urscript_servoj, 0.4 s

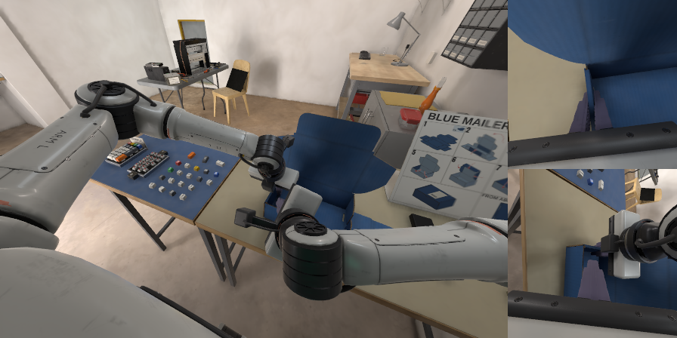R joints 81 10 -94 126 -150 95 26, 425 72 106, 72 26 -65, 69 -16 70, 0. L joints 96 32 -109 106 -114 66 77, 534 112 22, 41 -3 -91, -8 -100 0, 9. Torso joints 317. Base. Camera 147 33 473, 68 29 -67, 40 -92 0
servoj([1.4162, 0.1690, -1.6363, 2.1944, -2.6152, 1.6610, 0.4595]) # right
rq_move(255) # right
servoj([1.6774, 0.5536, -1.9065, 1.8417, -1.9941, 1.1504, 1.3502]) # left
rq_move(238) # left
set_torso([0.317])
set_base([0.000, 0.000, 0.0000])

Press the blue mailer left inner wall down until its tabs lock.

servoj([1.4183, 0.1083, -1.6267, 2.1140, -2.6053, 1.6465, 0.4448]) # right
rq_move(249) # right
servoj([1.6758, 0.5553, -1.9058, 1.8376, -1.9861, 1.1472, 1.3433]) # left
rq_move(240) # left
set_base([0.000, 0.000, 0.0003])
